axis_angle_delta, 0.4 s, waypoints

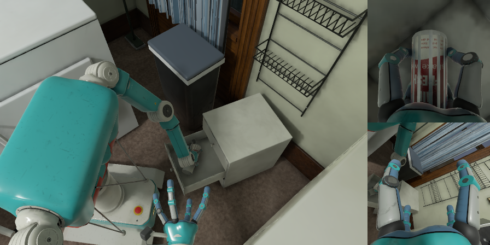R 436 -118 702, -13 99 -7, 95 14 29, 126, tips 0 -73 123, 72 0 123, 0 72 123, -72 0 123. L 411 304 22, 9 51 -85, 81 46 36, 72, tips 0 49 123, 46 0 123, 0 -36 122, -38 0 122. Camera 500 -302 1369, -11 52 -85, 99 13 -5

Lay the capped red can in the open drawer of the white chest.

right position: -0.1 0.0 0.0; rotation: -0.24 -0.97 -0.01 0.2
left position: 0.0 0.0 0.2; gripper: 7.8; thumb: 0.0 0.4 0.0; index: 0.4 0.0 0.0; middle: 0.0 -0.4 0.0; ring: -0.3 0.0 0.0
